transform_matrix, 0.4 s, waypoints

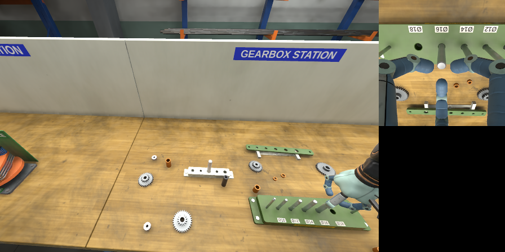R 292 -259 120, -1 0 -100, 50 87 0, 27, tips 0 -21 133, 19 11 133, -19 11 133. Base. Camera 58 215 646, 75 4 -66, 6 -100 0
matrix: -0.868 0.497 -0.007 0.292 0.497 0.868 0.001 -0.259 0.006 -0.003 -1.000 0.120; gripper: 0.027; thumb: 0.000 -0.021 0.133; index: 0.019 0.011 0.133; middle: -0.019 0.011 0.133
base: 0.000 0.000 0.000

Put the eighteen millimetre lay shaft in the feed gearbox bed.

matrix: -0.868 0.496 -0.008 0.311 0.496 0.868 0.002 -0.207 0.008 -0.003 -1.000 0.151; index: 0.018 0.011 0.133
